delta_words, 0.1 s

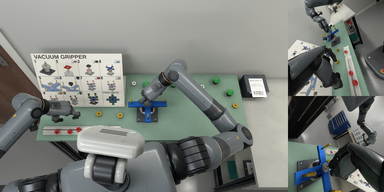R 20 977 475, -28 95 17, -73 -10 -68, 28, tips 17 23 124, 25 68 125, 6 66 124, -14 43 56. L -339 988 383, 0 100 -1, -94 0 -34, 23, tips 17 -19 108, 26 -74 109, 6 -43 75, -13 -40 66. Camera 1141, 0 89 45, 100 0 0

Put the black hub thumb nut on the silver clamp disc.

R left 1 down 6 away 1 close 15t501513497i499493498m500495498r500500500 L right 0 open 1t500500500i500500500m500500500r500500500
